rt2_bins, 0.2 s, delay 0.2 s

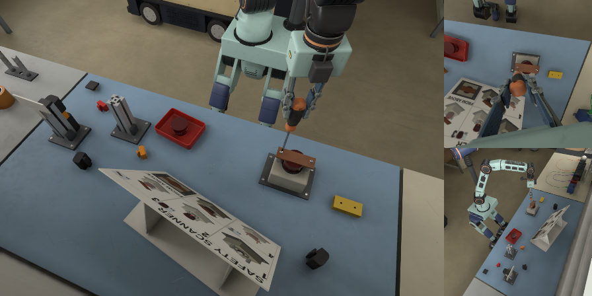R 486 242 1106, 0 0 -100, -39 92 0, 32. Base. Camera 922 234 1573, -49 -20 -84, -37 93 0

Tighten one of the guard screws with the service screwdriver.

0 128 127 128 127 128 212 254 128 128 128
